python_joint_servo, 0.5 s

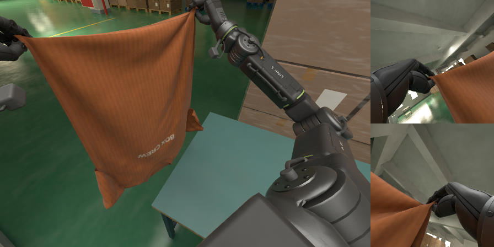R joints 26 68 -3 105 -29 -5 103, 590 -401 705, 97 20 -14, 14 0 99, 0, tips 7 44 100, 19 44 105, 2 50 108, -10 40 102, -23 42 92. L joints 108 44 -85 128 16 -58 94, 526 12 707, 74 -45 -50, -49 15 -86, 0, tips 13 -45 100, 18 -52 106, 2 -44 104, -11 -42 103, -23 -43 92. Torso joints 939. Base. Head -35 45. Camera 121 -49 811, 58 -40 -71, -57 -82 0
right.servo_j([0.447, 1.188, -0.045, 1.826, -0.500, -0.092, 1.795])
right.gripper.move(0.000)
right.move_thumb(0.007, 0.044, 0.100)
right.move_index(0.019, 0.044, 0.105)
right.move_middle(0.002, 0.050, 0.108)
right.move_ring(-0.010, 0.040, 0.102)
right.move_little(-0.023, 0.042, 0.092)
left.servo_j([1.881, 0.772, -1.489, 2.228, 0.280, -1.009, 1.640])
left.gripper.move(0.000)
left.move_thumb(0.013, -0.045, 0.100)
left.move_index(0.018, -0.052, 0.106)
left.move_middle(0.002, -0.044, 0.104)
left.move_ring(-0.011, -0.042, 0.103)
left.move_little(-0.023, -0.043, 0.092)
torso.move(0.939)
base.move(0.000, 0.000, 0.000)
head.move(-0.611, 0.787)

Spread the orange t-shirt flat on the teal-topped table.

right.servo_j([0.666, 1.070, -0.272, 1.520, -0.537, 0.034, 1.727])
right.move_thumb(0.017, 0.068, 0.084)
right.move_index(0.016, 0.026, 0.095)
right.move_middle(0.004, 0.036, 0.099)
left.servo_j([1.756, 0.627, -1.554, 2.173, 0.101, -1.066, 1.711])
left.move_thumb(0.017, -0.066, 0.085)
left.move_index(0.016, -0.028, 0.096)
left.move_middle(0.004, -0.037, 0.100)
